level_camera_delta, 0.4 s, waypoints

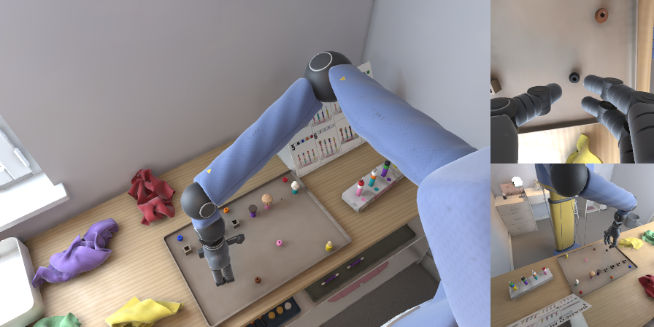R -144 1168 507, 0 100 0, 30 0 -95, 25, tips 0 -25 176, 15 23 178, -15 23 178. Base. Camera 1258, -5 79 61, 100 6 0

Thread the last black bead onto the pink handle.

R498523498501500501501t500500500i500500500m500500500 B500500500
